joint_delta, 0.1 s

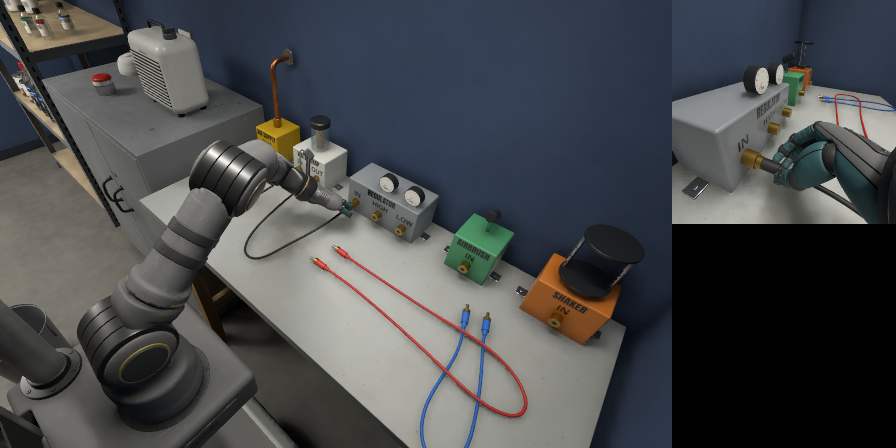R joints 4 46 35 92 92 -69 -4, 605 61 48, 64 0 -77, 0 -100 0, 5, tips 5 32 104, 19 49 104, 4 50 104. Torso joints 465. Base. Camera 58 -369 651, 56 46 -69, 66 -75 3

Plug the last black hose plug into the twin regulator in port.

R500498500504498501504495t507512497i499495499m500494498 B500500500
